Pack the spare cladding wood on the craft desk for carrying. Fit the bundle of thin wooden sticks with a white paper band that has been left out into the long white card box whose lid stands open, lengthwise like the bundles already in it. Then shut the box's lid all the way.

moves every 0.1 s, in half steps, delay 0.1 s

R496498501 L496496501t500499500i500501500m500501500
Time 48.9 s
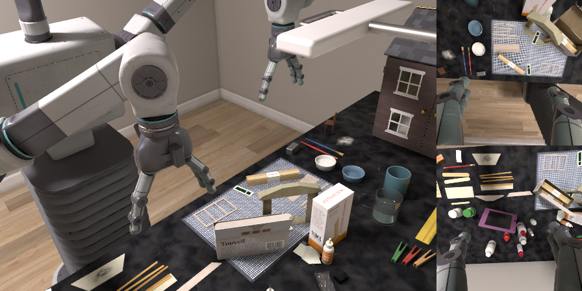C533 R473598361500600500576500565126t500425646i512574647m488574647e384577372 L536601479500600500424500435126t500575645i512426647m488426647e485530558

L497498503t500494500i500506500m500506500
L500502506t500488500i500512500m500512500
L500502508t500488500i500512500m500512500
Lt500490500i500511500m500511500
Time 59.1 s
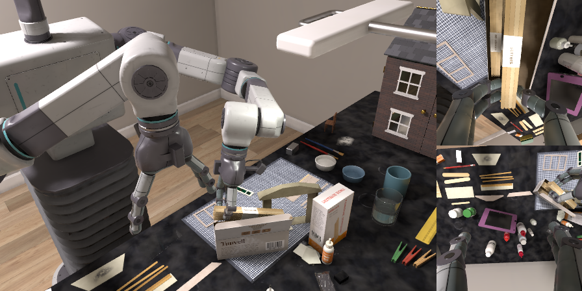C533 R473598361500600500576500565126t500425646i512574647m488574647e385577372 L494649406481596481517484403018t500517644i512481646m488481646e507603510

L501524498501500502500
L500522500501500502500
L500520500499500502500
L500518500499500502500
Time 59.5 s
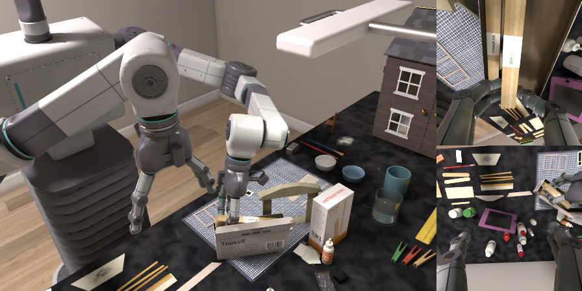C533 R473598361500600500576500565126t500425646i512574647m488574647e385577372 L495655405479596481518485403018t500517644i512481646m488481646e506606510

L501514502499500502500
L501514502
L502512501498498501500
L501512502
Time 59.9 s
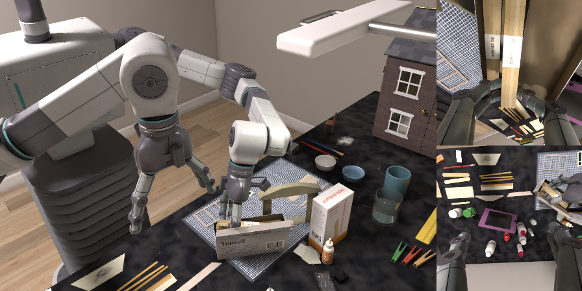C533 R473598361500600500576500565126t500425646i512574647m488574647e385577372 L496659405478595480518484403019t500517644i512481646m488481646e506607511

L501510502499500502500
hold
L498498501
hold
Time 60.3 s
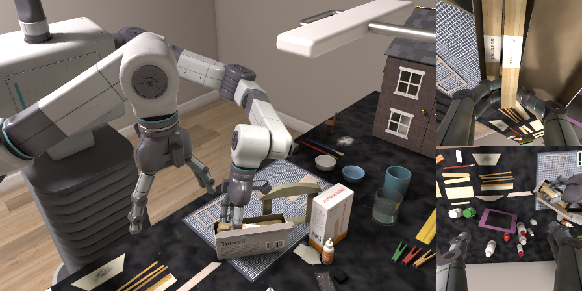C533 R473598361500600500576500565126t500425646i512574647m488574647e385577372 L496661405476595480518484403019t500517644i512482646m488481646e505608511

hold
Lt500499500i500492500m500492500
Lt500499500i500491500m500491500
Lt500499500i500491499m500491499
Lt500501500i500493499m500492499
Lt500501500i500500501m500499500
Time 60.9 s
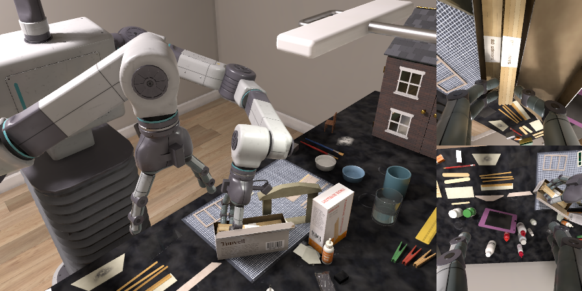C533 R473598361500600500576500565126t500425646i512574647m488574647e385577372 L496661405476595480518484403026t500516644i512473646m488473646e505608511

Li500503501m500503501
Lm500505501
hold
hold
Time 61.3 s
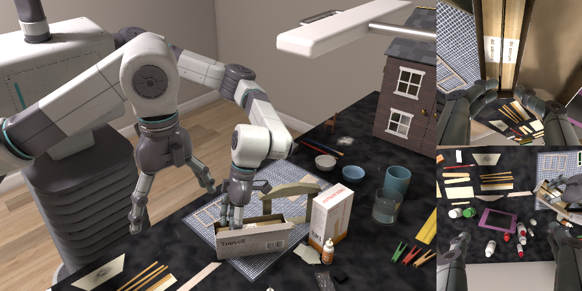C533 R473598361500600500576500565126t500425646i512574647m488574647e385577372 L496661405476595480518484403026t500517644i512475646m488474646e505608511

hold
L497486503501500496500t500509501
L498472507505502490500t500512501i500497500m500497500
L499452511511502482500
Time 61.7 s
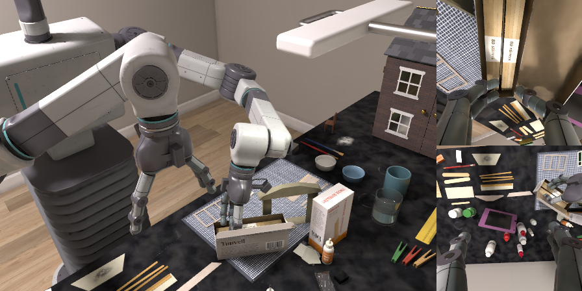C533 R473598361500600500576500565126t500425646i512574647m488574647e385577372 L496658406479596481517485403031t500523645i512475646m488475646e506607511

L500436513516504476500
L502422506519504473500
L502428491519504473500
L503452455514504483500
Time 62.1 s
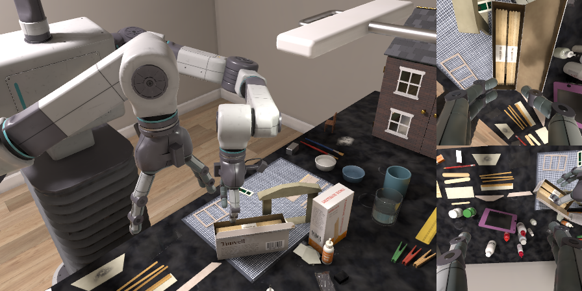C533 R473598361500600500576500565126t500425646i512574647m488574647e385577372 L497646408495600493513493401039t500529645i512472646m488472646e507600507

L506482429511502495500
L504514436
L502538458
L499552490
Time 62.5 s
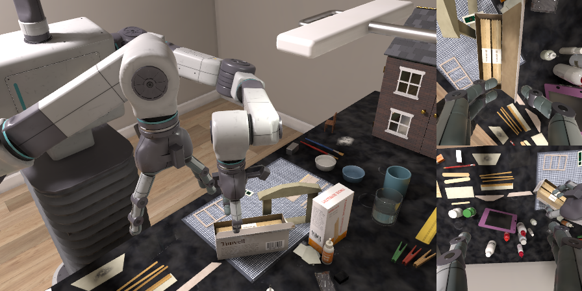C533 R473598361500600500576500565126t500425646i512574647m488574647e385577372 L499647394499600500512500401040t500529645i512472646m488472646e503597488

L496546516499500498500
L493522540
L492498557
L490486564
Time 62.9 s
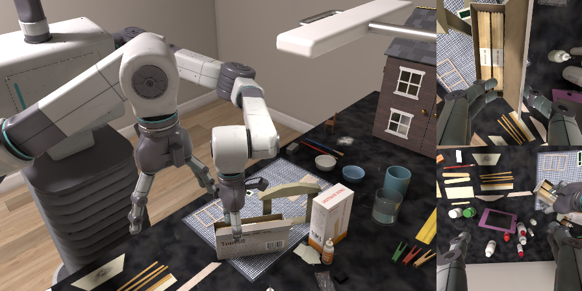C533 R473598361500600500576500565126t500425646i512574647m488574647e385577372 L498652402501600499512499401040t500529645i512472646m488472646e505599496

L490488565
L492498563
L492512557
L492520544
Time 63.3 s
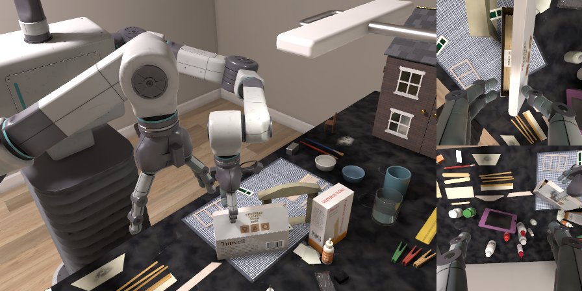C533 R473598361500600500576500565126t500425646i512574647m488574647e385577372 L497652414501600499512499401040t500529645i512472646m488472646e507599506

L493524533
L494524523
L494520516
L496516507
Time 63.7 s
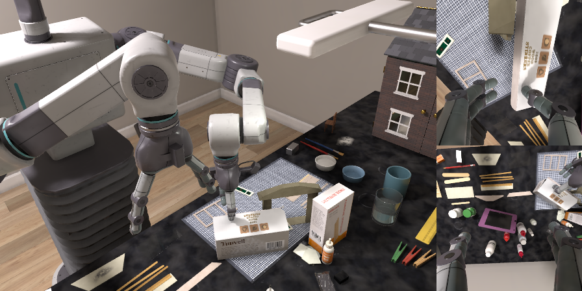C533 R473598361500600500576500565126t500425646i512574647m488574647e385577372 L496658421500600499512499401040t500529645i512472646m488472646e508601514

L497514505
L499508502
L499502502
L498500501
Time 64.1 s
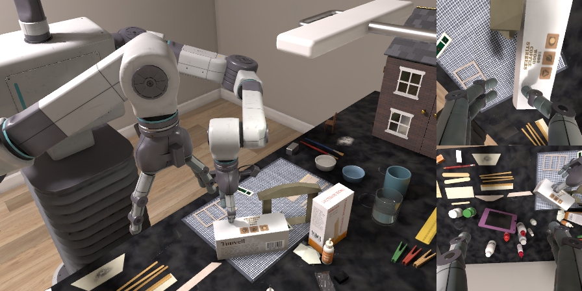C533 R473598361500600500576500565126t500425646i512574647m488574647e385577372 L496661421500600499512499401040t500529645i512472646m488472646e508602515

L496500501
L496500501
L498500501
L498500501
hold
L498500501
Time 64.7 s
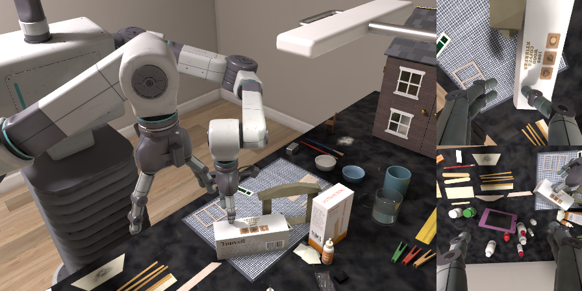C533 R473598361500600500576500565126t500425646i512574647m488574647e385577372 L496662421500600499512499401039t500529645i512472646m488472646e508602515

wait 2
L498488501t500507500i500494500m500494500
L498474501t500515500i500488500m500488500
L498448501t500518500i500484500m500484500
L496426501t500518500i500482500m500482500
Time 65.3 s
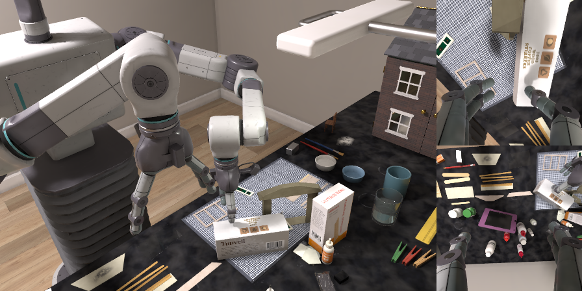C533 R473598361500600500576500565126t500425646i512574647m488574647e385577372 L496656421500600499512499401061t500541645i512463646m488463647e508601515

L496408499t500511500
L494404502
L489404514e507464496
L482410530
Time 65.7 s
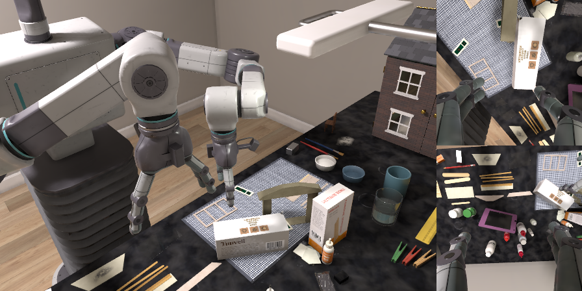C533 R473598361500600500576500565126t500425646i512574647m488574647e385577372 L495636423500600499512499401084t500551645i512450646m488450646e510594514

L470430553
L460450570
L457464573
L459472566
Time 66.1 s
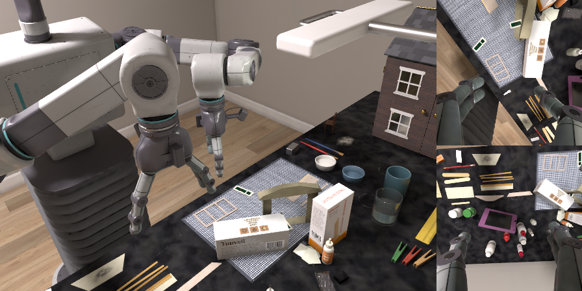C533 R473598361500600500576500565126t500425646i512574647m488574647e385577372 L488624436501600499512499401084t500552645i512450646m488450646e510589524

L472482546
L481488529
hold
hold
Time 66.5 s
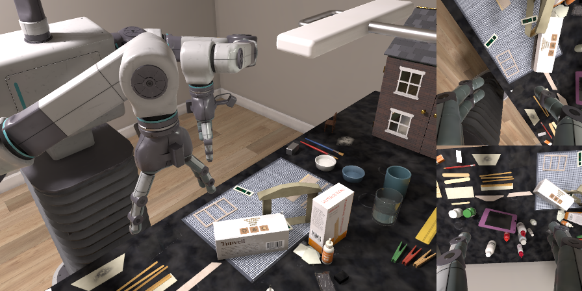C533 R473598361500600500576500565126t500425646i512574647m488574647e385577372 L484622443501600499512499401084t500552645i512450646m488450646e510588530

L496498501
hold
hold
hold
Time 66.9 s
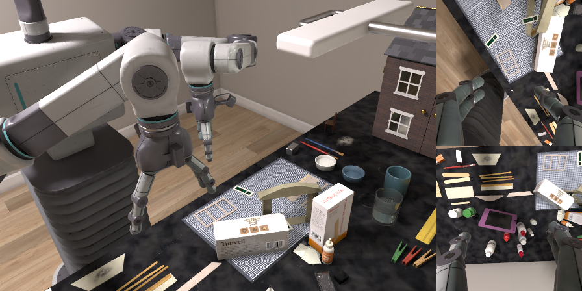C533 R473598361500600500576500565126t500425646i512574647m488574647e385577372 L483622443500600499512499401084t500552645i512450646m488450646e510588530

hold
hold
hold
hold
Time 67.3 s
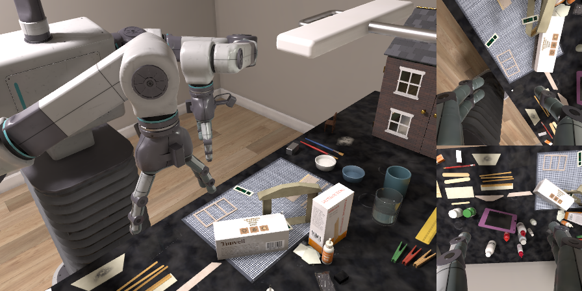C533 R473598361500600500576500565126t500425646i512574647m488574647e385577372 L483622443500600499512499401084t500552645i512450646m488450646e510588530

hold
hold
hold
hold
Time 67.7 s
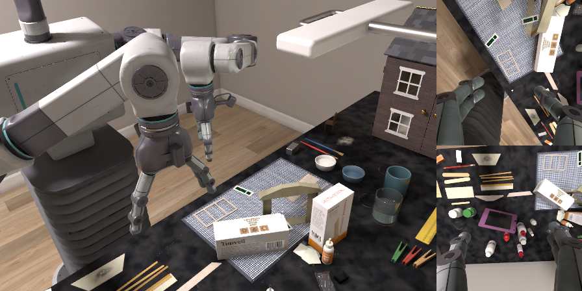C533 R473598361500600500576500565126t500425646i512574647m488574647e385577372 L483622443500600499512499401084t500552645i512450646m488450646e510588530

done
